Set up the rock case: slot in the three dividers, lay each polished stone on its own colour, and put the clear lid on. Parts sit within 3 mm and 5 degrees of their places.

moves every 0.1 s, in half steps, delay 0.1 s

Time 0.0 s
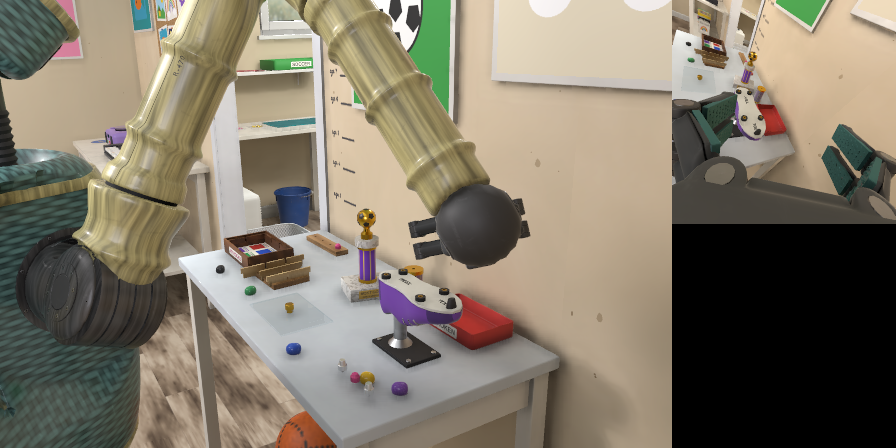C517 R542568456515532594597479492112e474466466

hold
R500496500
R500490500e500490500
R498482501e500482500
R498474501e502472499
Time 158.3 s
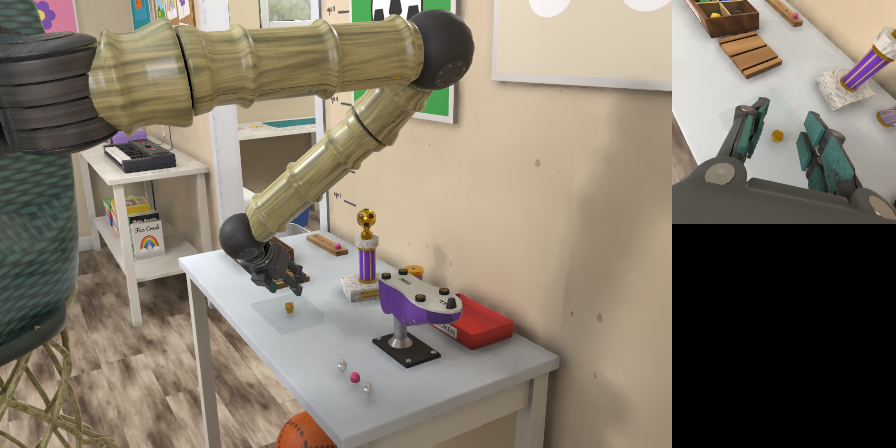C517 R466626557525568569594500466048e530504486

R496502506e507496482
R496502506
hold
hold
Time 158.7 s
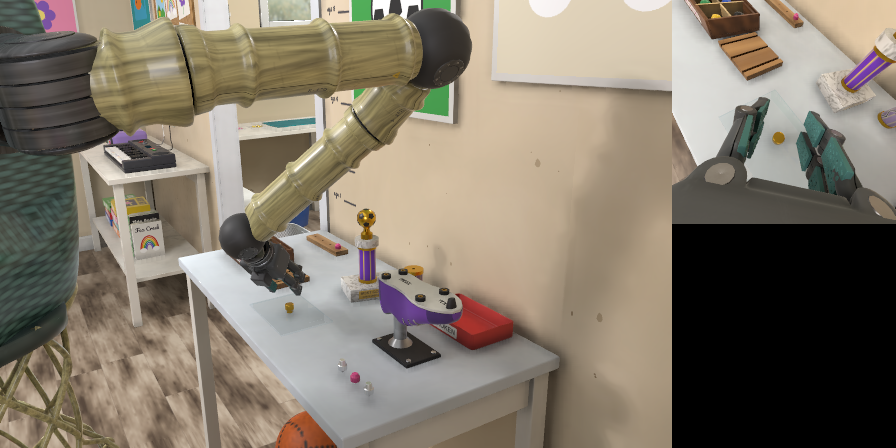C517 R466626558525568569594500466048e529504488

hold
hold
hold
hold
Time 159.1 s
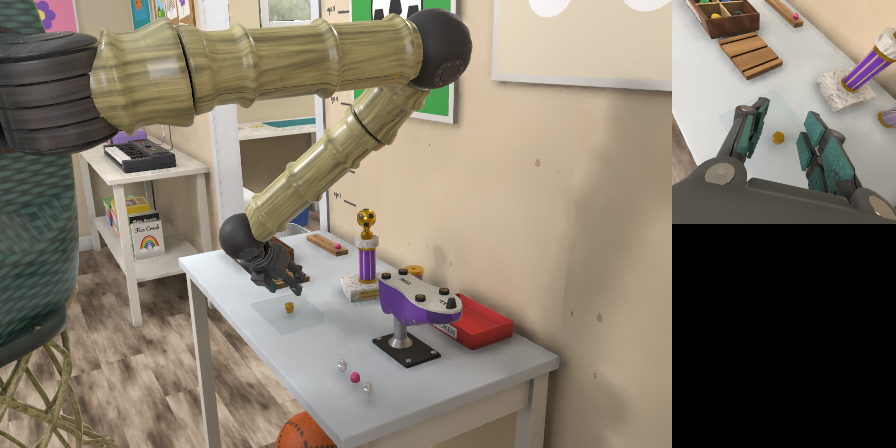C517 R466626558525568569594500466048e529504488

hold
hold
R499500498
R500500496
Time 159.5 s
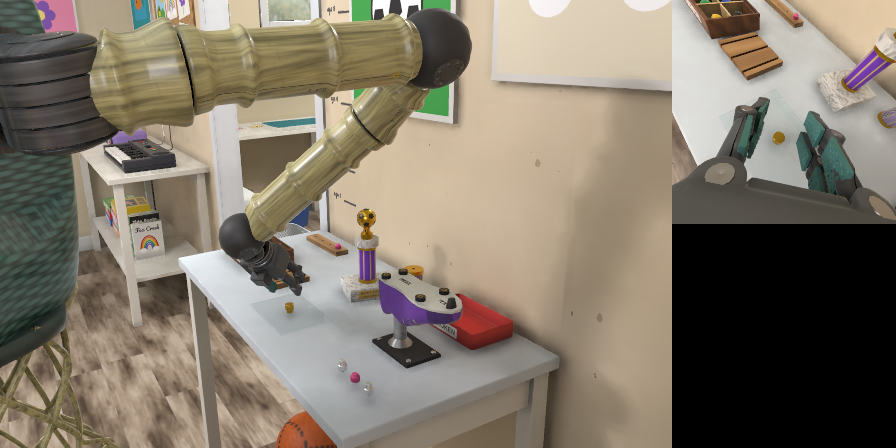C517 R466626558525568569594500466048e529504488

R502500495
hold
R497500499
hold
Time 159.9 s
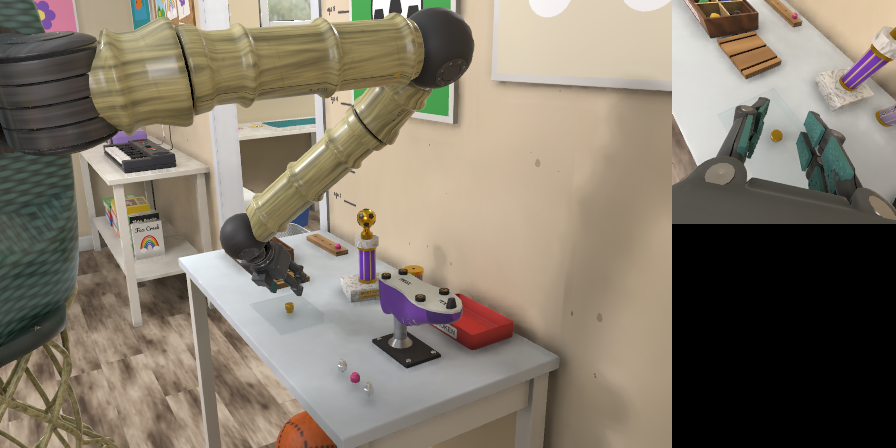C517 R466626557525568569594500466048e530504487

hold
hold
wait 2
R501512506
R500524511
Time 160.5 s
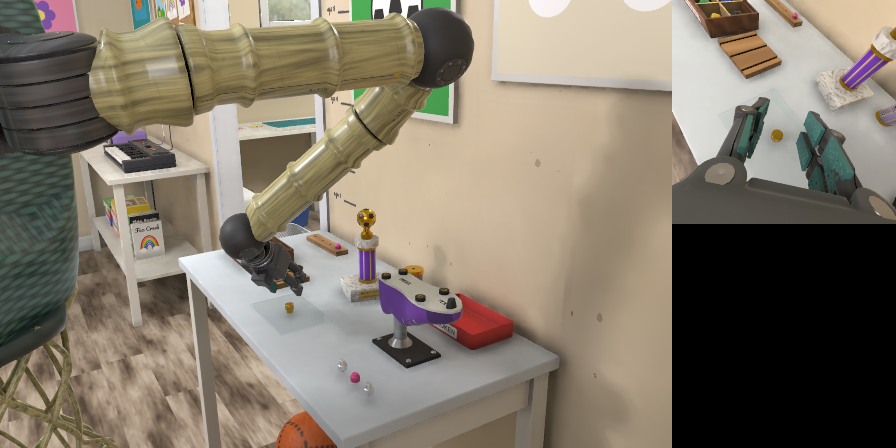C517 R466626557525568569594500466048e530504487

R501538513
R503544512
R501540506
R499526503
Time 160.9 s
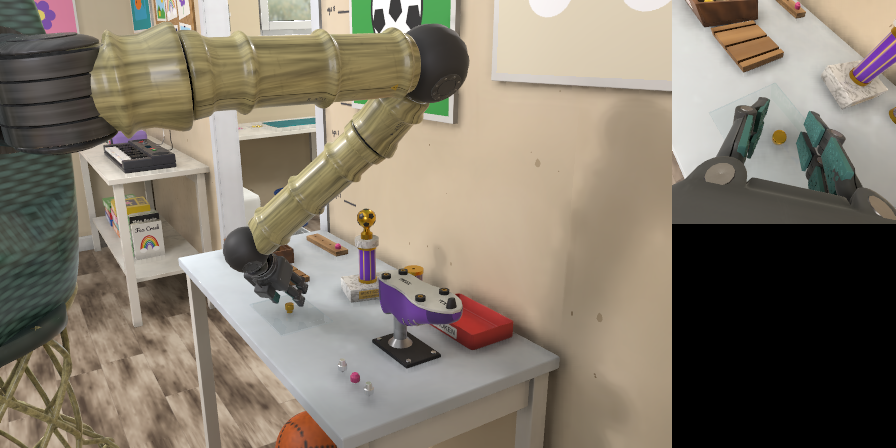C517 R467634559525568569594500466048e529509490

R497514499
hold
hold
hold
R498500501500500500460
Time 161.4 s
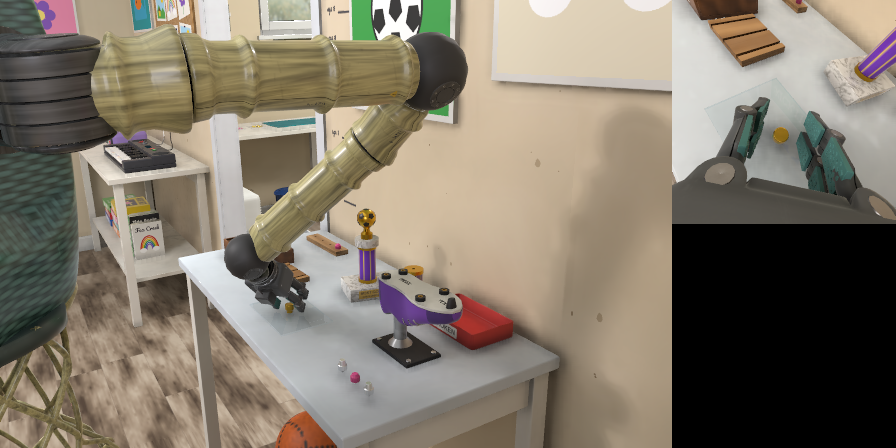C517 R467636559525568569594500466048e529512490

R498500501500500500460
R498502501500500500460
R498502501500500500477
hold
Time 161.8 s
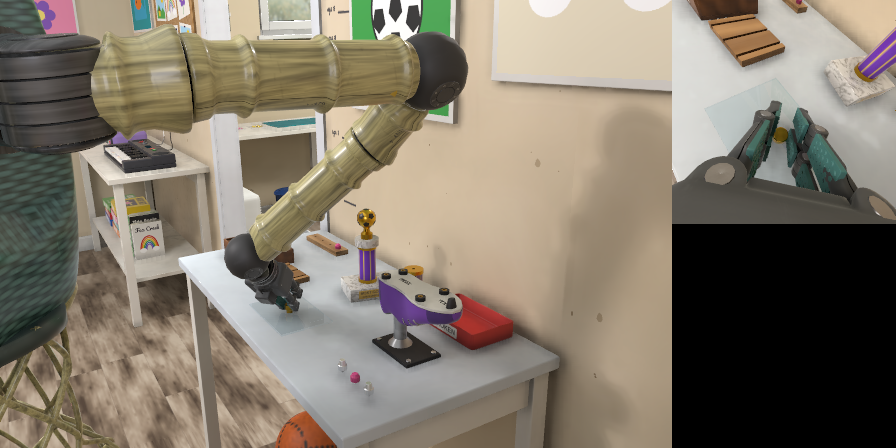C517 R467636559525568569594500466019e529512490

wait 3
R499490503
R496476506
R489462526
R481454552e497458503
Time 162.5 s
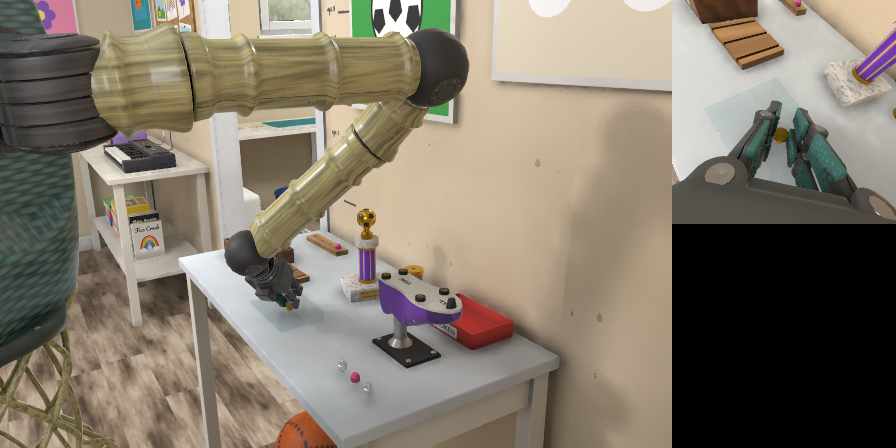C517 R467634560525568569594500466019e529510490

R473456579e483460527
R467464597e475468539
R468472603e470476543
R468476603
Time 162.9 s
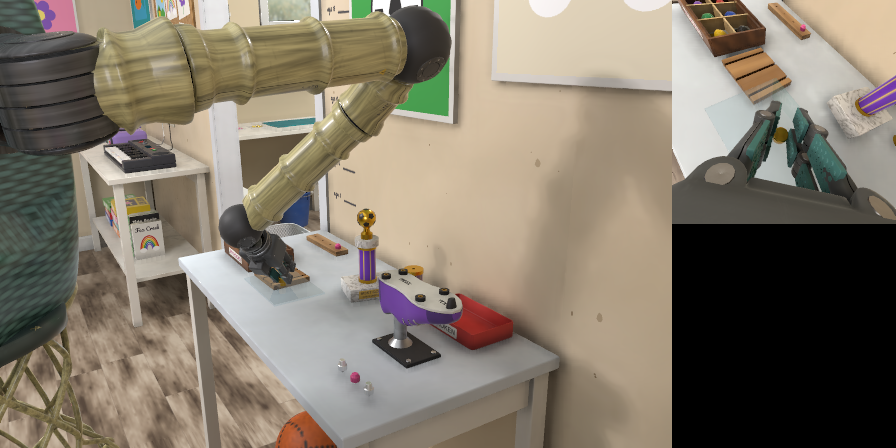C517 R462625575525568569594500466019e522502501

R466480604
R465484602
R466486604502500499500
R464488604
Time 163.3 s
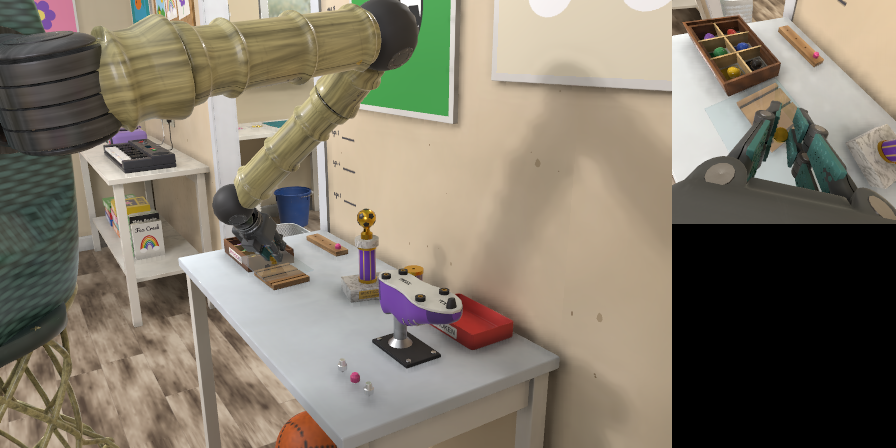C517 R455620598525569568594500466019e511498516

R464490604e461494541
R465492602
R467494601
R468498598
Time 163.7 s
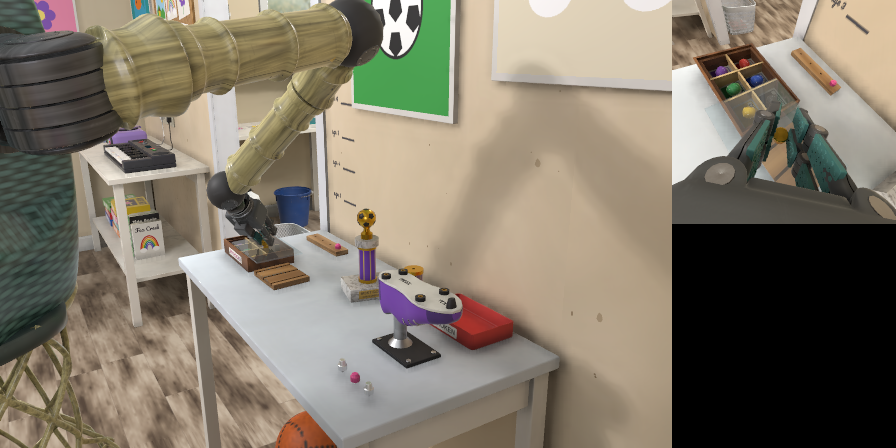C517 R447619622525568569594500466019e499497529

R470502593
R473504583
R481506562
R489508541
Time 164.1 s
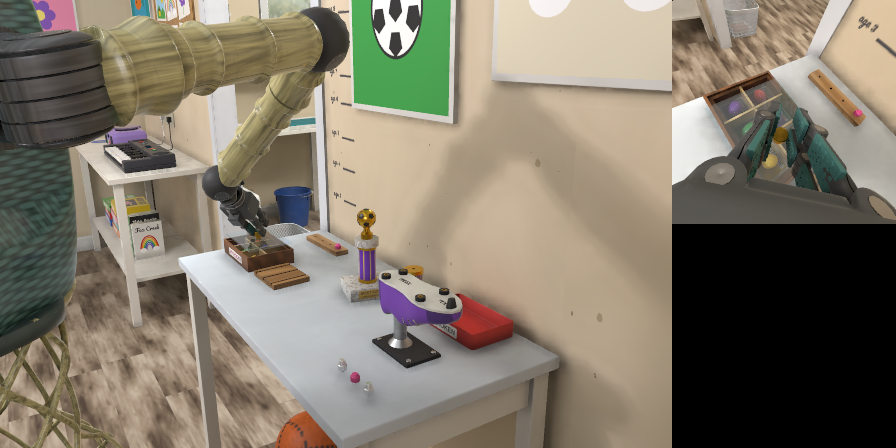C517 R440621646525569568594499466019e487501539

R494514522
R492520512
R494514507
hold
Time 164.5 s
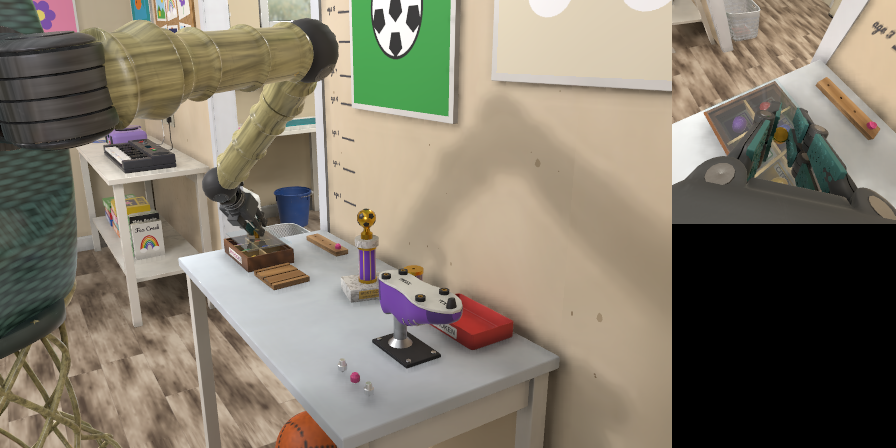C517 R438623653525568569594500466019e483505542

hold
hold
hold
hold
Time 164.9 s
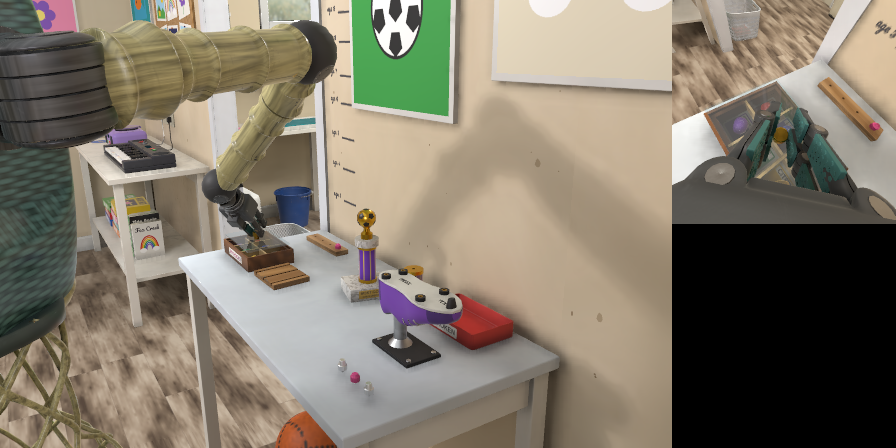C517 R438624653525568569594500466019e483506543

hold
hold
hold
hold
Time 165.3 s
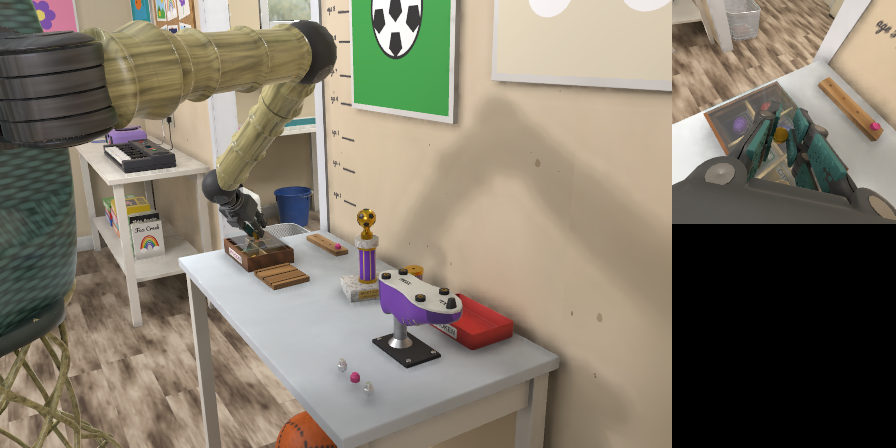C517 R438624653525568569594500466019e483506543

R498500496
hold
hold
hold
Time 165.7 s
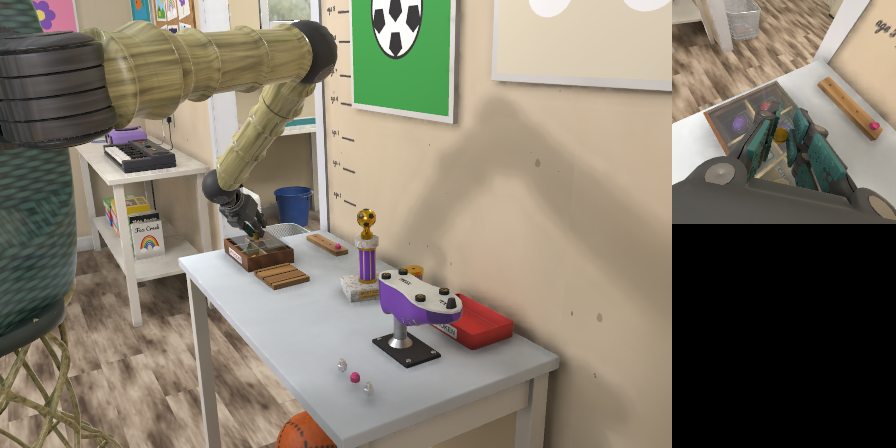C517 R438624653525568569594500466019e483505542

hold
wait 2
R498500496496500502500
R500498496491500504500
R500498496491500504500
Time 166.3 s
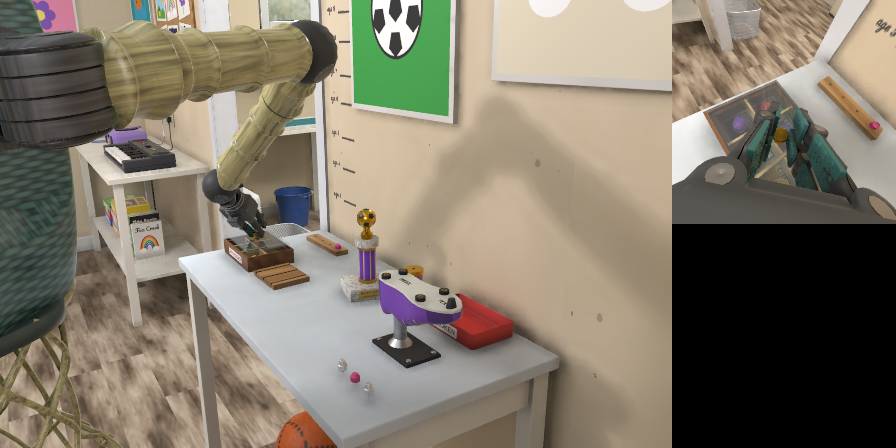C517 R438624653525569568594500466019e483505542

R498498496493500505500e490496507
R498498496495500504500
hold
hold
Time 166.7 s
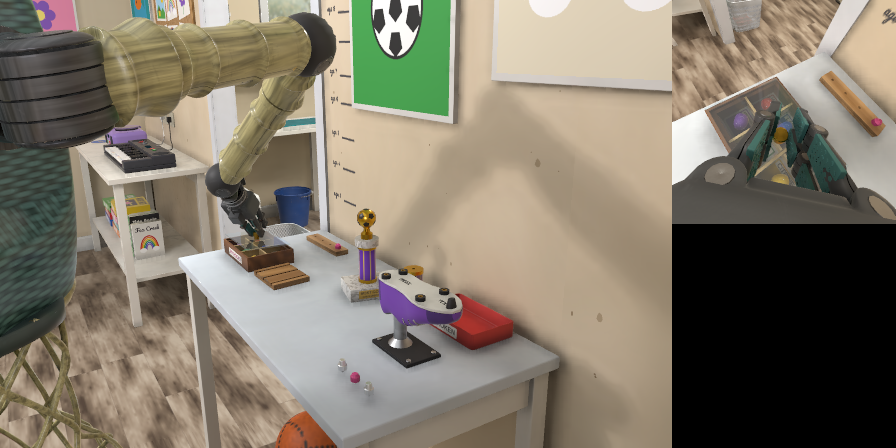C517 R438623652522573564594502466019e482502542

hold
hold
R499504498
R499508498
R499508498497500499500
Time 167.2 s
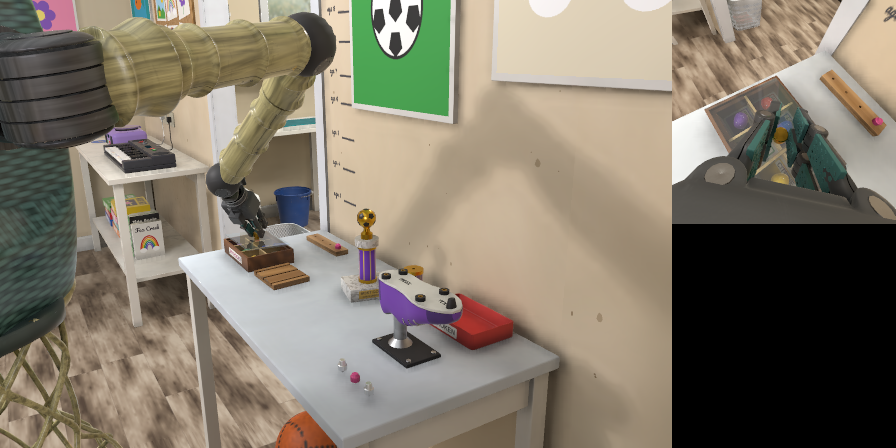C517 R439624652522574564594502466019e482502542

R499508498
R498506501
R498504501
R499502503
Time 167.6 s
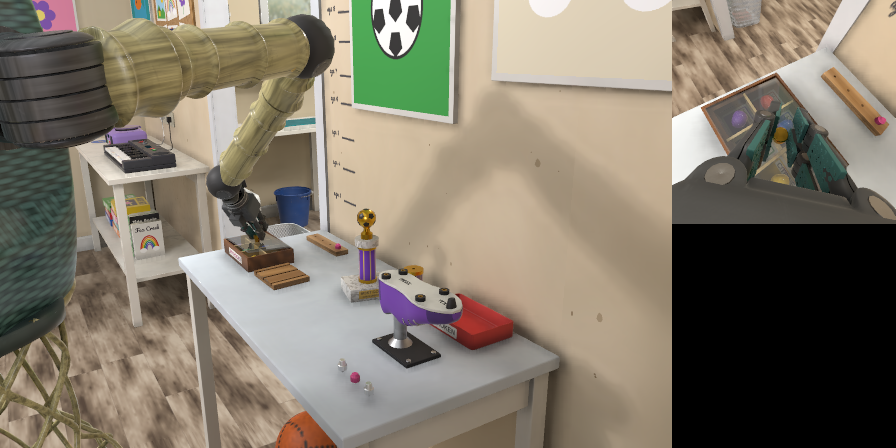C517 R439626653522574563594501466019e482503543

R499502503502500499500
R498504501504500498500
R497504499506500498500
R498506496507500497500
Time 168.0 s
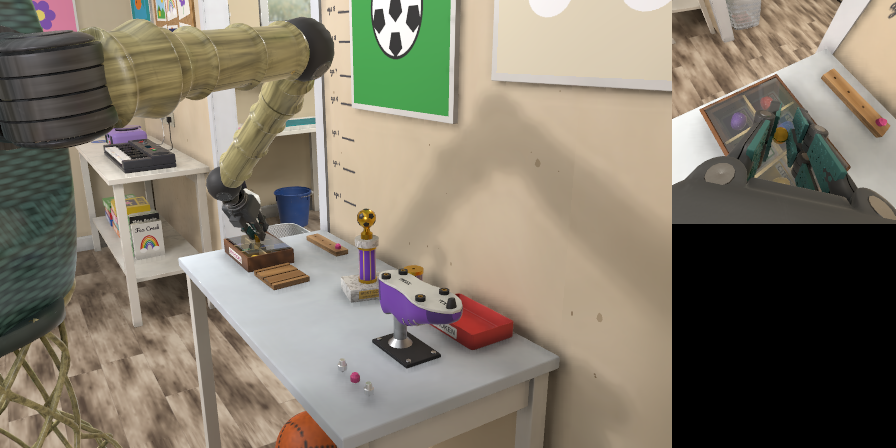C517 R439626653523573564594501466019e481504543

R498506494507500497500
R498506494506500498500
R497506497505500496500
R497508497
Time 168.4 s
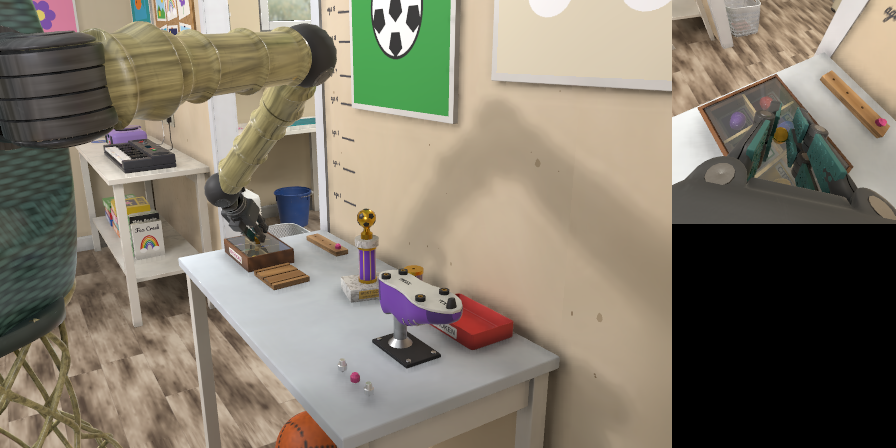C517 R439628653524569568594501466019e482507543

R497508497502500499500
hold
R499508498
R499508498500500500500
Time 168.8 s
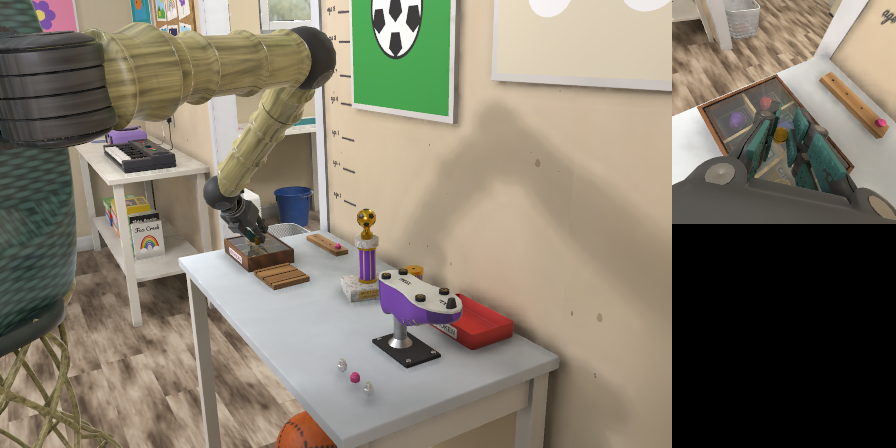C517 R439628653525568569594500466019e482508543

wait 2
R499504498500500500540
R499500498500500500540
R497498499500500500540
R497494499500500500528
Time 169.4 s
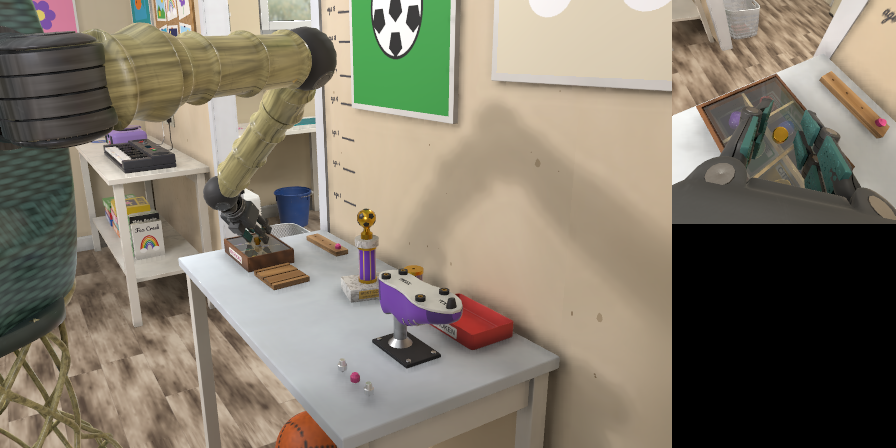C517 R439628653525568569594500466053e482508543

R497488499
R498478496
R495458489
R491442478
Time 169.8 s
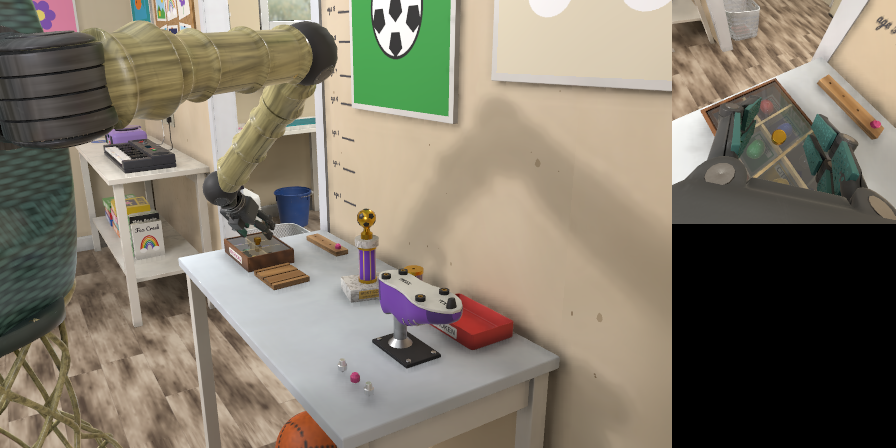C517 R439624652525568569594500466068e483506542

R483436455
R473442431e516452482
R471450427e514458483
R474460433e514468483
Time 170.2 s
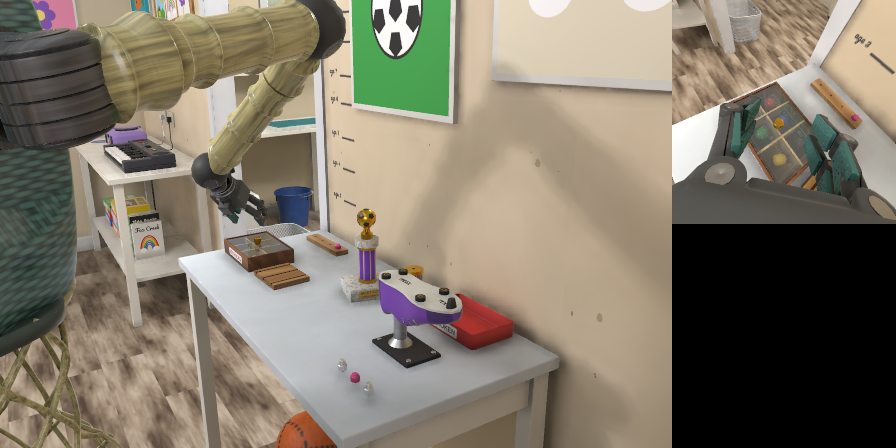C517 R434610641525568569594500466068e487494538

R477470447e510476487
R485476459
R489484474
R492492486
